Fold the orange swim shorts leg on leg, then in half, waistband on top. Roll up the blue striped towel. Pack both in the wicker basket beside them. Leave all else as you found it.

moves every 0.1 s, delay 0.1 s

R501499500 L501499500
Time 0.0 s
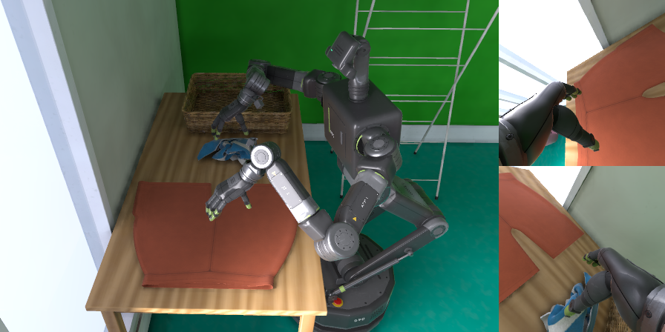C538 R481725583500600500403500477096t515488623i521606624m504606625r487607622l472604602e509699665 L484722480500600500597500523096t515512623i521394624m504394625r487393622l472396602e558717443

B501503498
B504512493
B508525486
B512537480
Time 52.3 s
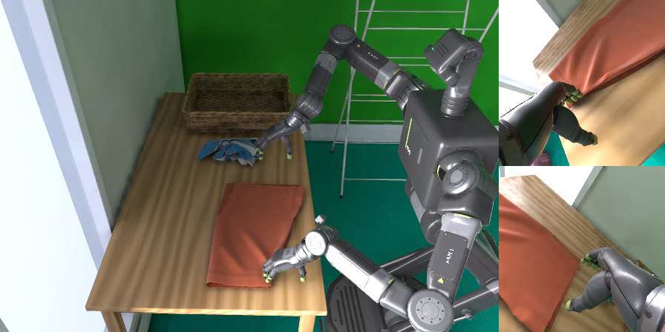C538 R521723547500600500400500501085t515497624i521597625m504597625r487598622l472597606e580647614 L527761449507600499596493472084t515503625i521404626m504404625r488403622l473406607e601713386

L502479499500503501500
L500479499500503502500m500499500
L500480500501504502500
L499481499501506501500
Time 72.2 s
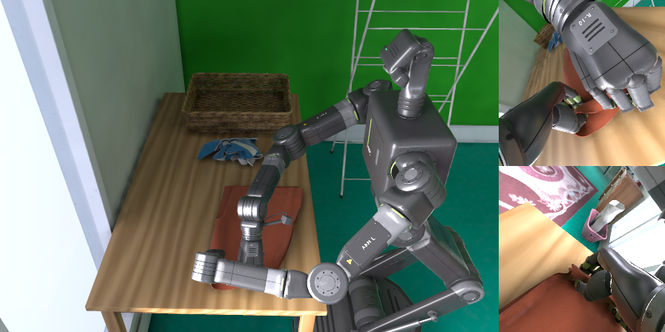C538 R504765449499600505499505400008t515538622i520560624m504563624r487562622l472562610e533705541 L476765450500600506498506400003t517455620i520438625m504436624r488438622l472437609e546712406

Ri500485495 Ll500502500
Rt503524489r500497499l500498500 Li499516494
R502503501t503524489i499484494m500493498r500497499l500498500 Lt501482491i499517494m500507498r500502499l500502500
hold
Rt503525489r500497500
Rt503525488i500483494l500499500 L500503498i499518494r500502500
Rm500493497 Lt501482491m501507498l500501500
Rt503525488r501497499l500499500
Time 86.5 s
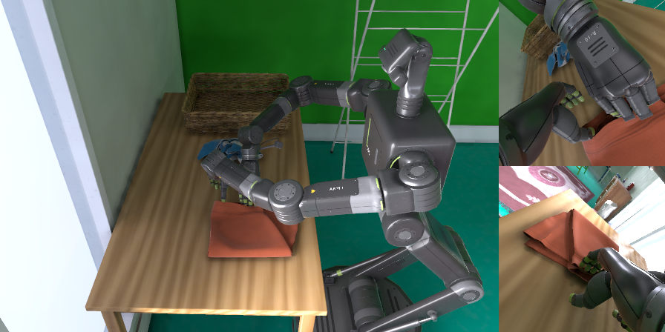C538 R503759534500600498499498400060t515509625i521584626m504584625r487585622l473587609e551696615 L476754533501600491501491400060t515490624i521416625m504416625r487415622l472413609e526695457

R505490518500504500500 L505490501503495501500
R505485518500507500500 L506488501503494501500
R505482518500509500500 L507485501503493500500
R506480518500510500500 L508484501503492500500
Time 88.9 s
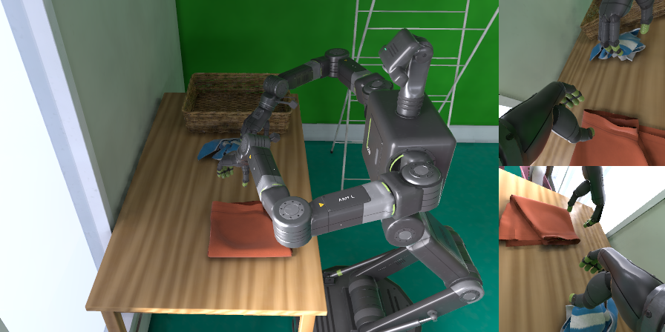C538 R507728572499600500431500428060t515509625i521584626m504584625r487585622l473587609e585677638 L488728523500600501567500426060t515490624i521416625m504416625r487415622l472413609e525683427

R501492506501507500500 L504493487499493500500
R501493506501507500500 L504493488500493500500
R501494505500506500500 L504494489500493500500
R501494504500506500500 L503494489500493500500
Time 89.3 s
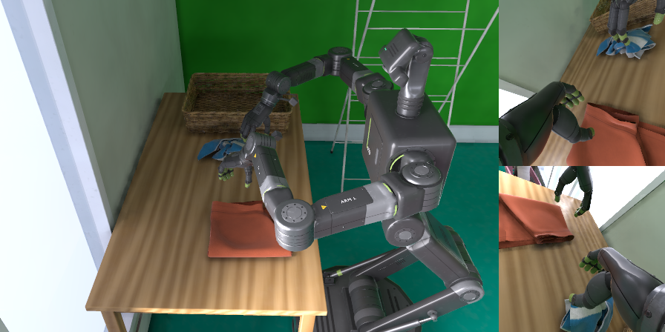C538 R507725575499600500423500436060t515509625i521584626m504584625r487585622l473587609e587676638 L490725518500600500575500433060t515490624i521416625m504416625r487415622l472413609e526682424

R501494503500505500500 L503495490500494500500
R501495503500505500500 L503495491500495500500e501494495
hold
L501498497
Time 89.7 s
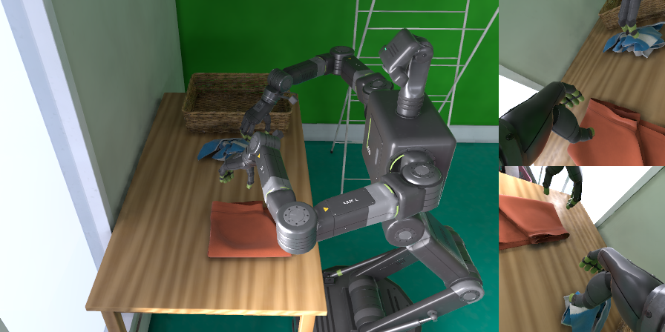C538 R507723578500600500418500443060t515509625i521584626m504584625r487585622l473587609e588675639 L491723514500600501581500441060t515490624i521416625m504416625r487415622l472413609e527680421

hold
hold
R501498499
R501499495500501501500 L499500497r500501500
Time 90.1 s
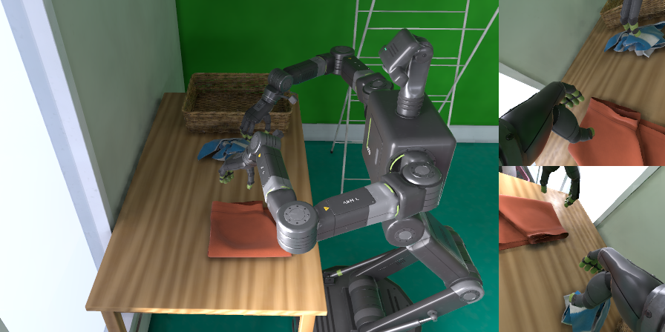C538 R507723578500600500417500444060t515509625i521584626m504584625r487585622l473587609e589675639 L491723513500600501581500442060t515490624i521416625m504416625r487415622l472413609e527680420

R501501487499504502500 L495502492
R501504478498506503500t500501500i500499500m500499500r500499500l500499500 L490504486t500499500i500501500m500501500l501501500
R502505472498508504500e490500498 L486505481
R502506468498509505500t500503500r500498500l500499500e486502497 L484506478t500497500i500502500r500501500l500502500
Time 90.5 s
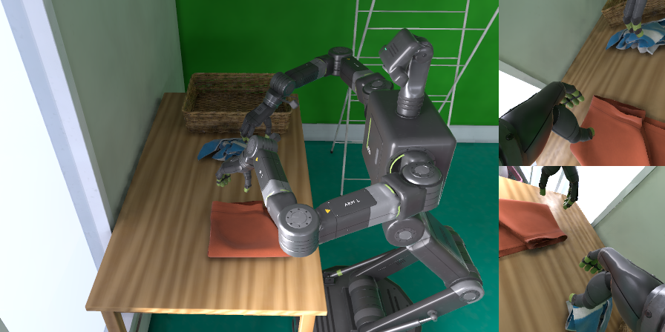C538 R507725572497600498414496449059t515510625i521584626m504584625r487585622l473586609e587676638 L488724509500600500581500442059t515490624i521416625m504416625r487416622l473414609e528680418

R502506464497510506500t501507500i500497500m500498500l500499500e481508494 L482507476500500500500t500492500i500504500m500502500
R502508461497511506500t500502500i500499500m500499500l500499500 L480508475t500498500i500502500m500501500r500502500
R502508458497512507500t500508499i500495499m500497499r500499500l500499500 L478508473t500501500m500501500
R502509457497512508500t500498500i500499500m500499500r500498500l500499500 L478509472t500502500m500502500l500501500
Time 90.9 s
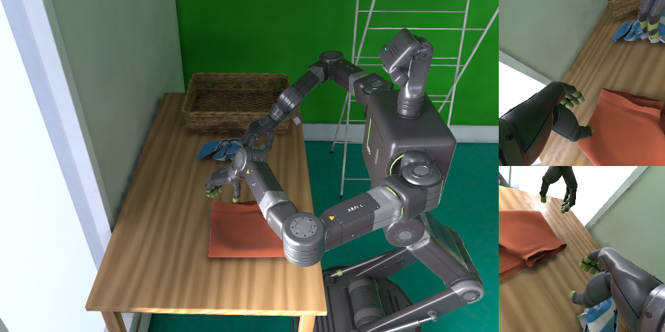C538 R507728557488599496408487463053t515514625i521582626m504582625r487583622l473585609e579679636 L479728500500600500581500442053t515486625i521419625m504417625r487417622l472415609e530682413

R502509457498512508500m500499500l500499500 L478509472
R502508458498512508500t500497500i500501500m500499500l500498500 L479508473t500498500i500501500m500501500r500502500l500502500
R502508458498512507500t500499500m500499500e457530463 L479508473t500493499i500504500m500501499
R502507462499511507500t500502500i500499500r500499500e461528460 L481507475t500498500i500501500m500501500
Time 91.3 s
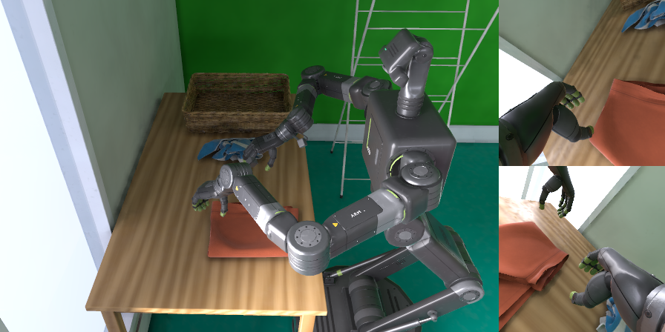C538 R507732539476597495405476480052t515513624i521580625m504581625r487581622l473583609e563690626 L470732488501600500581500442052t515486624i521419625m504419625r487419622l472417610e533684409

R502506466499510506500t500501500m500499500e467526459 L483507478t500501500
R502505470499509506500r500499500e474523462 L486505481i500499500m500501500
R502505475500507505500 L488504485m500501500
R502503483500505503500 L492502490
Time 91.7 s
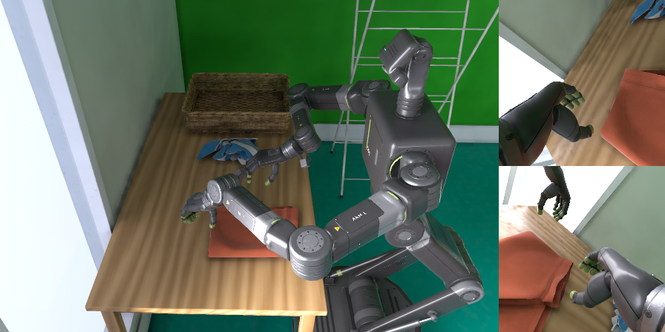C538 R507735526468595498406467494050t515515624i521580625m504580625r487581622l473582609e549701610 L463735480501600500581500442050t515486624i521420625m504420625r487419622l472418610e534685406

R502501492 L497501496
L500499499
hold
hold
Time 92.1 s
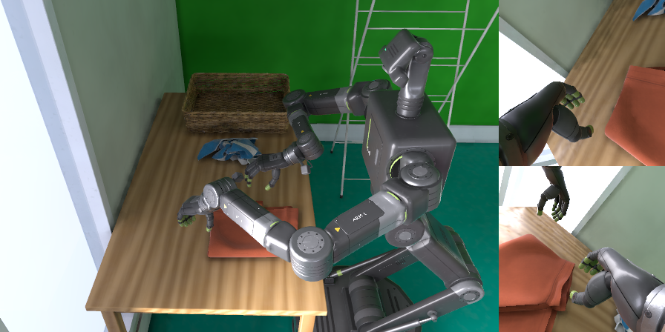C538 R507735523466594499406466497050t515515624i521580625m504580625r487580622l473582609e545705603 L461736478500600500581500442050t515486624i521420625m504421625r487419622l472418610e534685406

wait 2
R500500501 L501499501
hold
L501499501
R501499501
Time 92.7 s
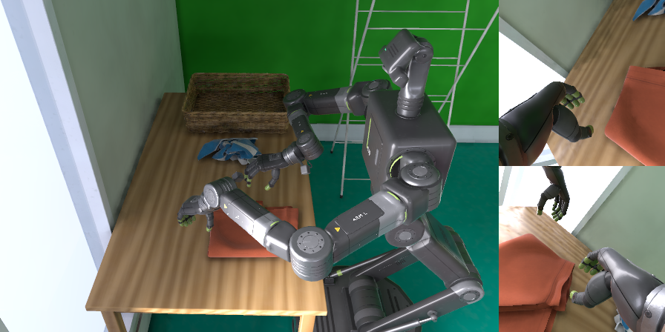C538 R507736523466594499406466496050t515515624i521580625m504580625r487580622l473582609e545705604 L461736478500600500581500442050t515486624i521420625m504421625r487419622l472418610e534685406

hold
hold
hold
B501494496
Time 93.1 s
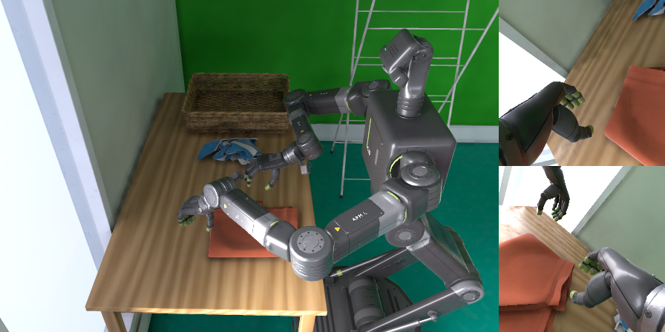C538 R507736523466594499406466496050t515515624i521580625m504580625r487580622l473582609e546705604 L461736478500600500581500442050t515486624i521420625m504421625r487419622l472418610e534685406

B502482490
L501499503499501500500 B503470483
B503460477
L501498505 B504451471
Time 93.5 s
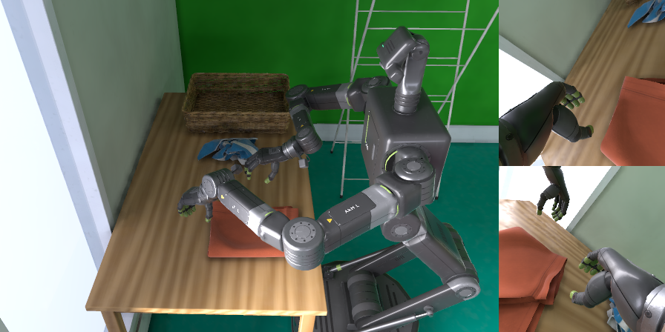C538 R507736536466594500406466500050t515515624i521580625m504580625r487580622l473582609e548705613 L459736492500600500579500438050t515486624i521420625m504421625r487419622l472418610e531685416

B505444467
B505440465
B505440465
B505440465
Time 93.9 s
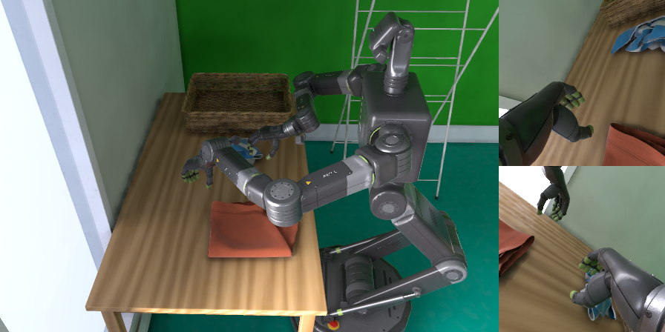C538 R509736572466594503406466509050t515515624i521580625m504580625r487580622l473582609e558705642 L458736533500600500572500430050t515486624i521420625m504421625r487419622l472418610e521685448

B504445468
B504451471
B503461477
R500499496501500500500 B502471483
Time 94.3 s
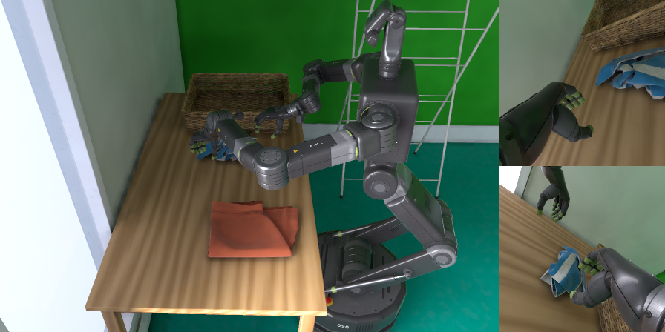C538 R515736605467594506408466518050t515515624i521580625m504580625r487580622l473582609e571705671 L461736572500600499565499424050t515486624i521420625m504421625r487419622l472418610e515685481

B502483490
hold
hold
hold
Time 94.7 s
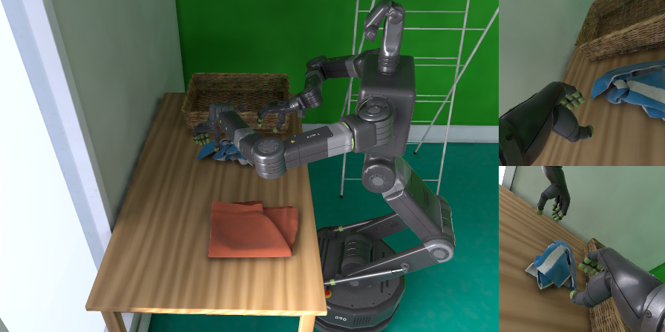C538 R517736614467594508408466521050t515515624i521580625m504580625r487580622l473582609e575705681 L462736582500600499563499422050t515486624i521420625m504421625r487419622l472418610e514685493

hold
hold
R501499502
hold
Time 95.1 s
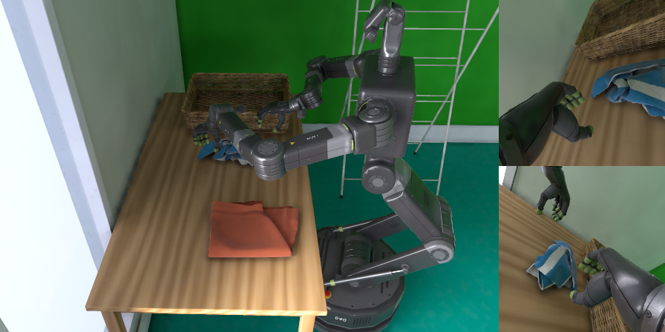C538 R517736613467594508408466520050t515515624i521580625m504580625r487580622l473582609e575705681 L462736581500600500563500422050t515486624i521420625m504421625r487419622l472418610e514685493

hold
R502502500502501502500t500501500i500499500m500499500r500499500l500499500 L498501505500503500500t500499500i500501500m500501500r500502500
R504506501504502504500t500504500i500498500r500496500l500496500 L496503512500506500500t500496500i500502500r500503500l500503500
R505510502505503505500t501514498i499492499m500496499 L494506517500508500500t501488499i500506500m500503500
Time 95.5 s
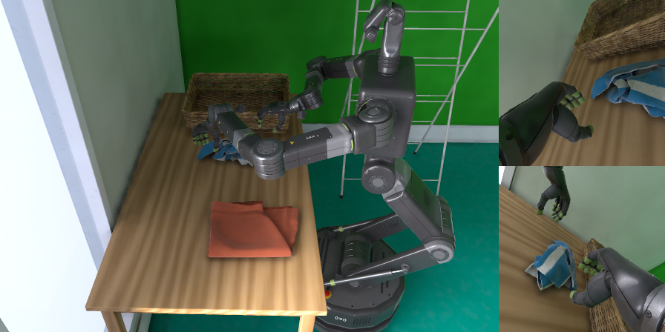C538 R517736613465593510409464521049t515515624i521579625m504579625r487580622l473582609e575705681 L461736582500600500561500421050t515486624i521421625m504421625r487420622l472418610e514686494

R504512504506503506500t500504500i500495500m500496500r500496500l499496500 L493508520500509500500t500499500i500500501m500501500r500502500l500503500
R504514505508503506500m500496500r500497500l499497500 L492510521501510500500t500494499i500504500m500503500
R504517505509503506500t500502500i500498500m500499500r500496500l500497500 L492512523501511501500t500503500i500501500r500502500l500501500
R503519506509503506500t499500500i500498500m500499500r500498500 L492514522500510501500l500501500
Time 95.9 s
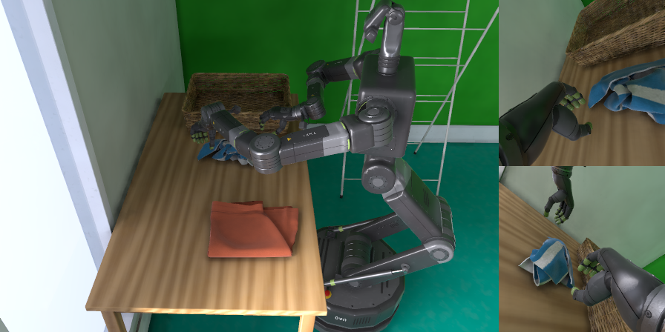C538 R518742615459589520413455520038t515521624i521574625m504575625r487575622l472577609e576709678 L458740591501600500549500413040t515479624i521424626m504424625r487423622l472421609e512688504

R502521507508503506500t500504499i500497499m500499500e501509495 L492516522500509501500
R501521508508503506500t501512498i500493499m500496500l500499500e501507496 L493517520500507500500
R499521509508502505500t500499500i500500501m500501500 L494518518500506500500
R496520509508501504500t499495501i500503501m500499500 L496518515500505501500
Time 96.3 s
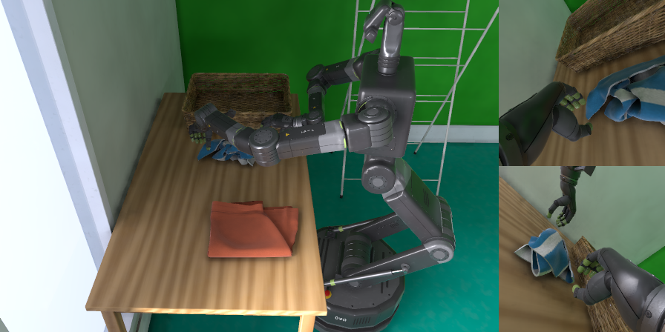C538 R519750619453582533418445518027t516529623i521568624m504573625r487573622l473575609e576713676 L454748600501600500538499408041t515481624i521425625m504425625r487424622l472422609e513692518

R493519508506501503500 L497519513500504501500
R492516507505501502500t500496501 L498516510501503501500
R493513506504500501500 L499512507501502500500
R497508504503500501500 L499507503500501500500
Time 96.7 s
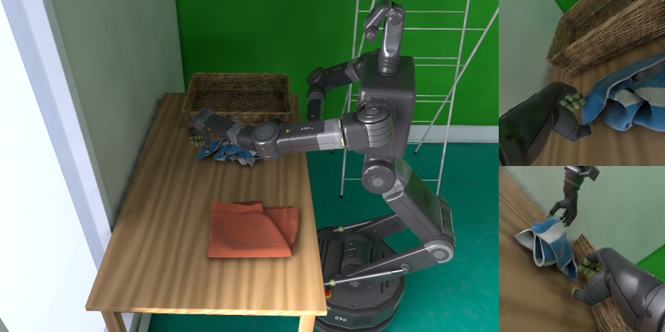C538 R515758623450577540421441514036t515521624i521573626m504573625r487573622l473575609e578716675 L453755605500600500533500406041t515481624i521425625m504425625r487424622l472422609e515695529

hold
hold
R500498499
L501499499
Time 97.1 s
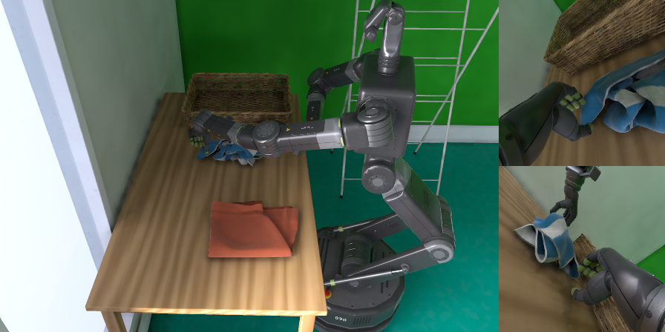C538 R515760624450576541421440513037t515521625i521573626m504573625r487573622l473575609e578717674 L452757606501600500533500405041t515481624i521425625m504425625r487424622l472422609e516696533

hold
hold
R501499499
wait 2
R499498500t500499500i500501500m500501501r500501500l500501500 L501499499
R497498502t500498500i500502500m500503501r500502500l500503500e497495502 L501500499
R495498504i500502500r500502500 L501502499
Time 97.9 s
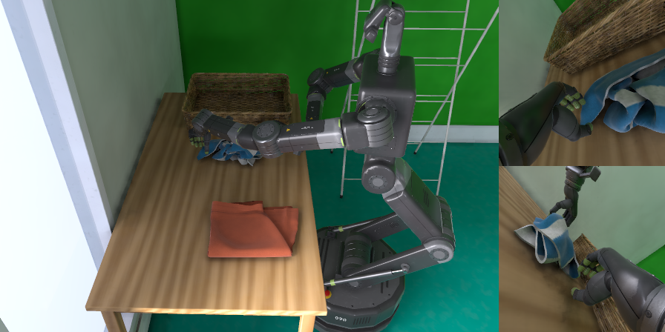C538 R515759623450576541421440513037t515521625i521573626m504573625r487574622l473575609e578717674 L452757606500600500533500405041t515481624i521425625m504425625r487424622l472422609e516696533

R493498505t500498500 L501502500
R492498505499501500500t500497500i500502500m500502500r500502500l500502500 L501502500
R492497504t500498500 L501503499
R491498503t500498500 L501504499
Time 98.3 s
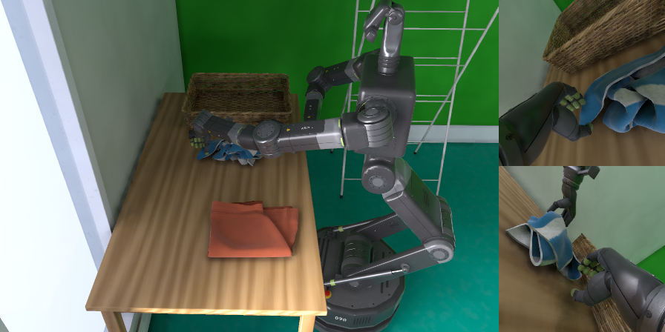C538 R512759625450576541421440513041t515519625i521575626m504575626r487575622l473578609e577715675 L452758606500600500533500405041t515481624i521425625m504425625r487424622l472422609e516696533

R490498503i500501500r500501500 L501504499
R489499502 L501503499
R489499502 L501504499
R489499501 L501504499
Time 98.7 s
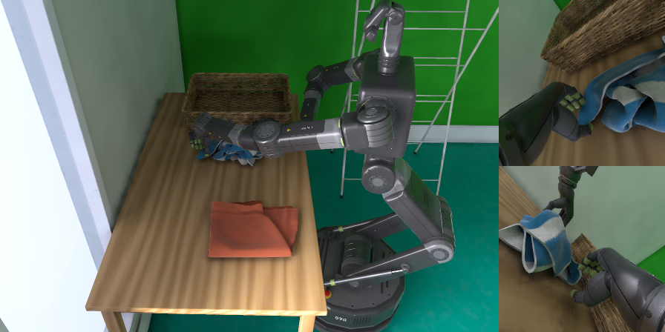C538 R508759627450576541421440514045t515517625i521576626m504577626r487577622l473579609e576714675 L452760606500600500533500405041t515481624i521425625m504425625r487424622l472422609e517697534

R490499501 L501504499
R491499500e494495499 L502503499i500499500
R492499500 L502503499
R493499500 L501503499
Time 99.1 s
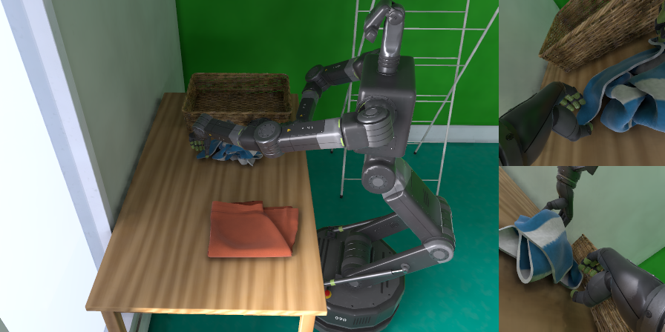C538 R503759628450576541421440514045t515517625i521577626m504577626r487577622l473579609e575713675 L452762606500600500533500405041t515481624i521425625m504425625r487424622l472422609e517698535

R494499500 L501503499
hold
hold
hold
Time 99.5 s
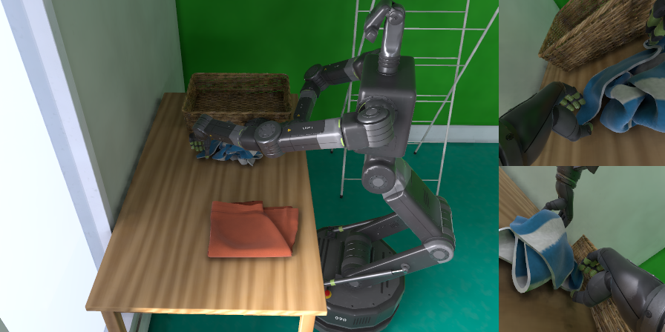C538 R500759628450576541421440514045t515517625i521577626m504577626r487577622l473579609e574712674 L452762606500600501533501405041t515481624i521425625m504425625r487424622l472422609e517698536

R502498499i500501500m500501500r500501500l500501500 L501502498500500500500
R505497498501499500500t500498500i500502500m500502500r500502500l500502500 L502503498501500501500
R507496498 L502503498503500501500i500498501
R508495497l500502500 L502503497504500502500
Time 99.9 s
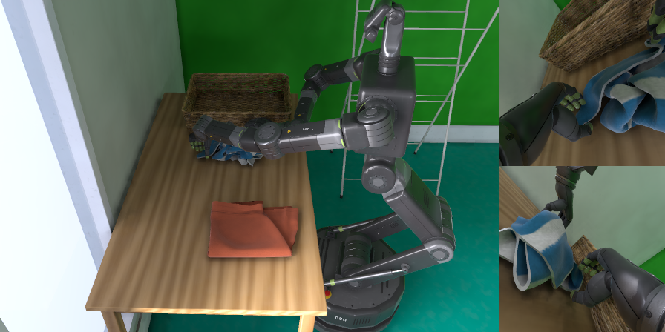C538 R501758628450576541421440513047t515516625i521578626m504578626r487579622l473581609e574712674 L452762606499600502533503405041t515481624i521425625m504425625r487424622l472422609e517699535

R509495497501500501500t500498500i500502500m500502500r500502500l500502500 L501503497504500502500
R510496498501499502500 L501503498504500502500
R510498498501499502500t500496500i500503500m500503500r500503500l500503500 L501503498504500501500
R510499498t500498500l500502500 L502503498504500501500i500497500
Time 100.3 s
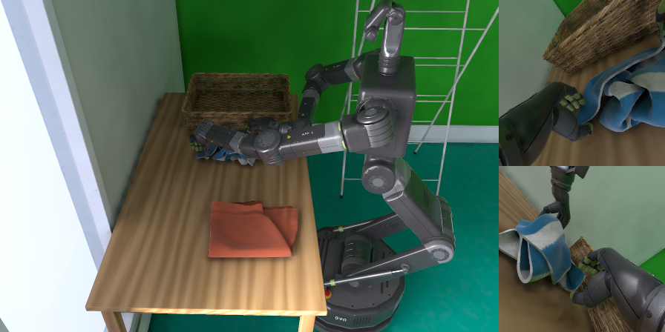C538 R505757627448575541422439512051t515514625i521580626m504580626r487580622l473583609e575713675 L452763606496599509532510406041t515481624i521425626m504425625r487424622l472422609e517702530

R510499498501500502500t500496500i500504500m500504500r500504500l500503500 L501504498504500502500
R510499498501499503500t500498500i500502500m500502500r500502500 L501503498504500502500
R508499498t501497500i500503500m500503500r500503500l500502500 L501503498503500501500
R506499499l500502500 L502503499502500501500
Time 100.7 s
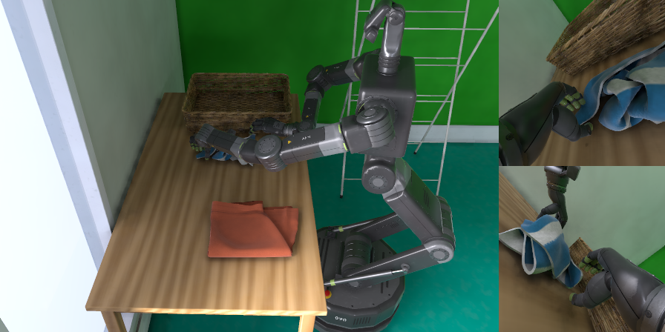C538 R509757626445572542424436510058t514510625i521583626m504584626r487584622l473586609e577714675 L452763606494599516532517407042t515481624i521425625m504425625r487424622l472422609e518704526

R504500499500500501500
Rt500499500 L501502499500500500500
hold
R500499500
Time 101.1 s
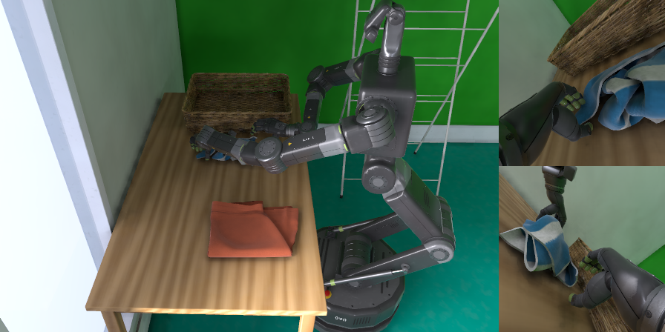C538 R510757626444572542424436510061t515509625i521585626m504585626r487585622l473588609e577715676 L452763606494598518532519407042t515481624i521424625m504425625r487424622l472422609e518706524

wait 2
R498499502e497496500
R495499503 Li501498501
R492500504
R491500505 Li500499501
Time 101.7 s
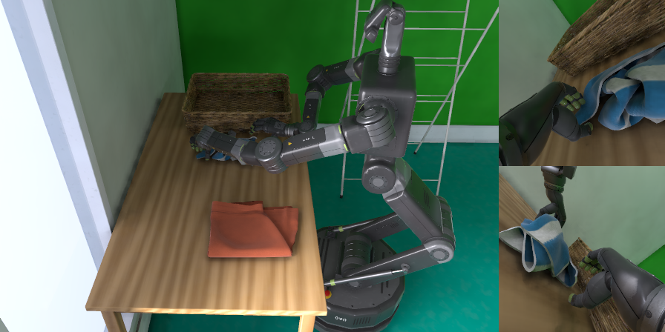C538 R509757626445572542424436510061t515509625i521585626m504585626r487585622l473588609e577713676 L452763606494598518532519407042t515481624i521424625m504425625r487424622l472422609e518706525

R490500505
R488500503
R488500502
R489499501
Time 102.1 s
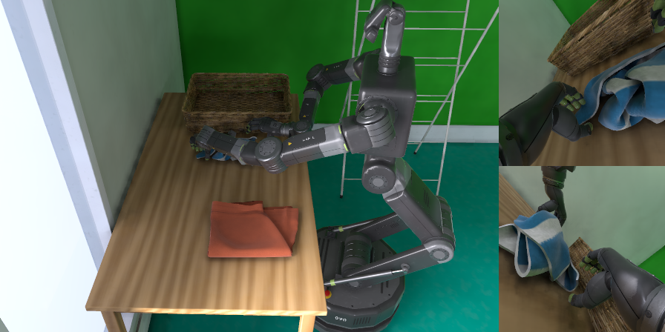C538 R504758628445572542424436510061t515509625i521585626m504585626r487585622l473588609e576713676 L452763606494598518532519407042t515481624i521425626m504425625r487424622l472422609e518706524

R491499501
R493499500
R496500500
Li500499499
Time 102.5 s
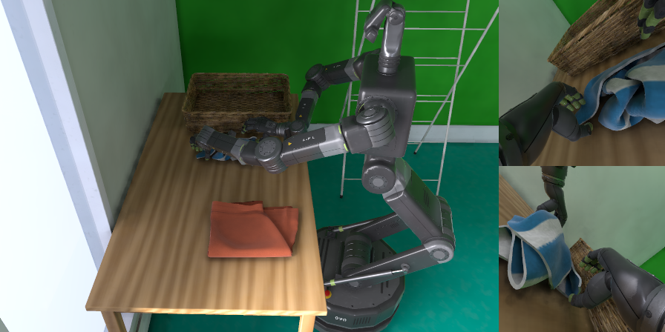C538 R500758629445572542424436510061t515509625i521585626m504585626r487585622l473588609e575712675 L452763606494598518532519407042t515481624i521425626m504425625r487424622l472422609e518706524

R501499500
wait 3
Rt500502500i500498500m500498500r500498500l500497500 Lt500499500i500501500m500501500r500502499l500502500
R501500500t500504500r500495500l500495500 Lt500496500r500505499l500505500
Rt501515499i500493500m500496499 Lt501486498i500506500m500504499r500505500l500505500
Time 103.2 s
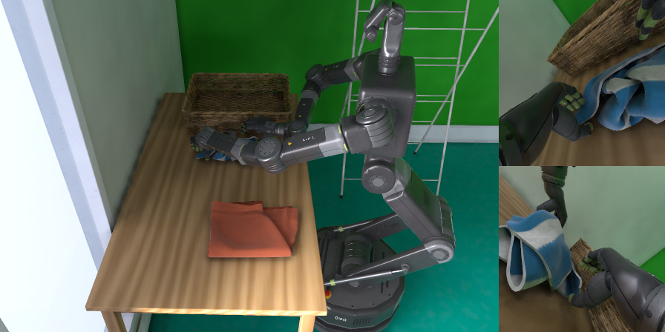C538 R500758629445572542424436510061t515509625i521585626m504585626r487585622l473587609e575712675 L452764606494598518532519407042t515481624i521424625m504425625r487425622l472422609e518706525

Rt500503500i500496500m500495500l499498500 Lt500497500i500503501m500504500l500503500
R500500500t500502500i500495500m500495500r500497500l500497500 L501501499t499500501i500504501
Rt500505499i500496499r500495500l500494500 Lt499502501i500504500m500504500r500502500l500502500
R501500499t499501500i500498500m500498500r500498500l500499500 Li500505500m500503500
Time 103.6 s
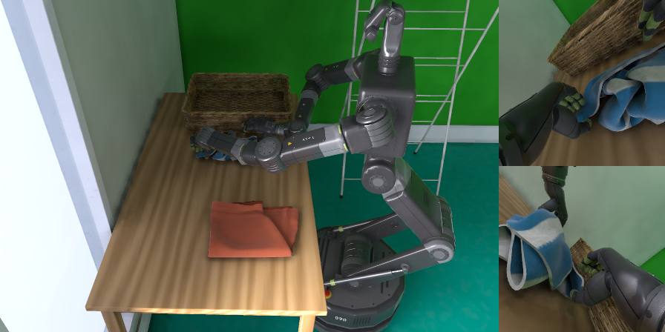C538 R500758629445572542424436510048t516516625i521579626m504579626r487580622l473582609e575713675 L452763606494598518532519407033t515475624i521426626m504429625r487429622l472427609e518705525

R501500499t500502500i500498500m500498500r500494500l500495500 Lt501490498i500507499r500504500l500505500
Rt500511498i500492499m500495499r500493500l500494500 Lt502478493i500513497m500505498r500504500
Rt500504500i500495500m500495500r500495500l500496500 Lt503469488i499519495m500509497r500504500l500504500
R501500499t500503500i500496500m500495500r500497500l500496500e497498499 Lt502477490r500503500l500503500
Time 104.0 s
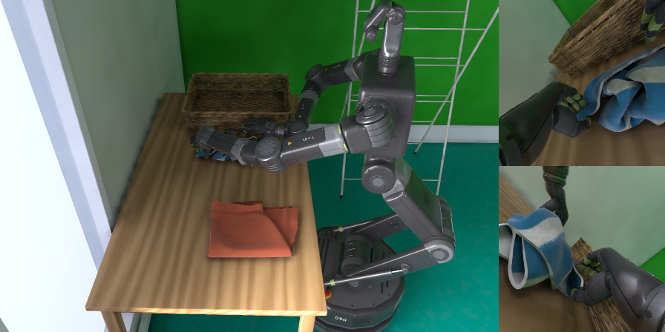C538 R500758629445572542424436510039t515521624i521574625m504576625r487573622l473576609e575713675 L452763606494598518532519407020t516466622i521431625m504432625r488433622l472431610e518705525

Rt500500501i500497501m500495500r500496500l500496500 Lt501487495i500511497m500506499r500503500l500503500
Rt500502500i500496500m500495500 L501501498498500499500i500512497m501505499r500503500l500503500
R500500500t500505499m500498499r500495500l500495500 Lt502487495m501505499r500503500l500503500
Rt500501500i500498500m500498500r500498500l500498500 L501501499499500500500t502486494i499514496m500506499r500503500l500504500
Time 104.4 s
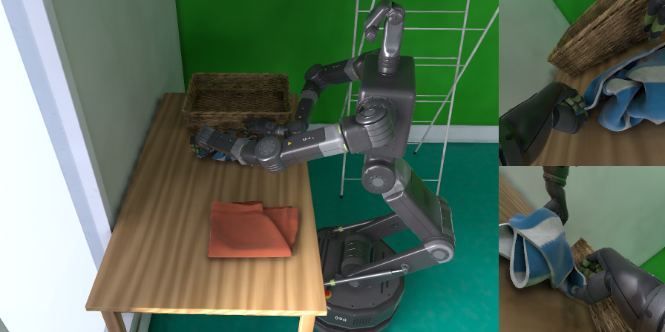C538 R500759629445572542424436510030t515524624i521569626m504570625r487569622l473572609e574712675 L452763606494598518532519407002t517454618i521437624m504438623r488437622l472434610e518705525

R501500500t500503500i500495500m500495500r500495500l500495500 Li499515495m500507498r500503500
R501500499t500502501m500496501 Lt501485493r500503500l500503500
Rt500503500i500495500m500495500r500495500l500495500 L501501498t502484492i500516495m501507498
Rt500503500i500496500m500495500l500496500 Lr500502500
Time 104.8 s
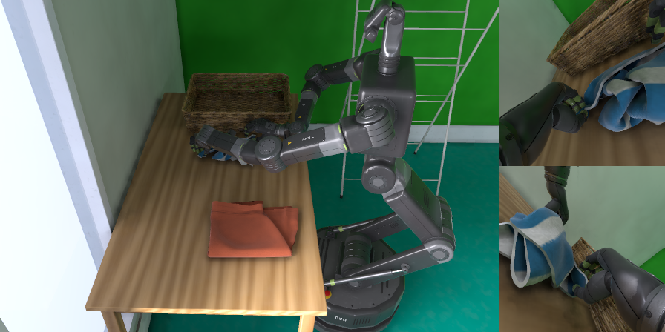C538 R500759629444572542424436510023t515528624i521565625m504566625r487564622l473567609e575712675 L452763606494598517532518407001t517454619i520437624m504440624r488440622l472439610e518705525

R501500500t500504500i500495500m500495500r500495500l500495500 Ll500501500
Ri500495500m500495500 Lt501483492
R501500500501501500500t499504500i500495500m500495500r500495500l500495500 Li499516494m500507497r500501500l500501500
Rt499504500i500494500m500495500r500494500l500495500 L502501498499500499500i499517494l500501500
